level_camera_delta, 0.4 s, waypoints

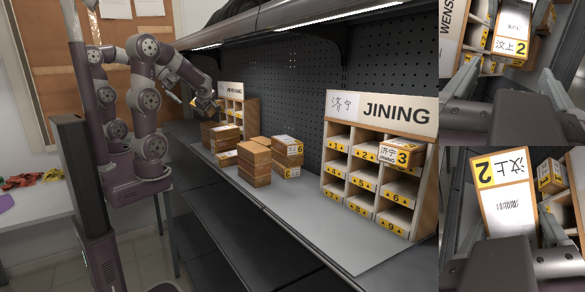R -74 195 1214, -1 56 83, 66 -62 43, 73. L -174 132 1262, 71 70 -10, -66 61 -44, 94. Base. Camera 423, -2 31 95, 100 6 0

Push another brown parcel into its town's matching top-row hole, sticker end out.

R491505502499498503497 L500500500 B500500500
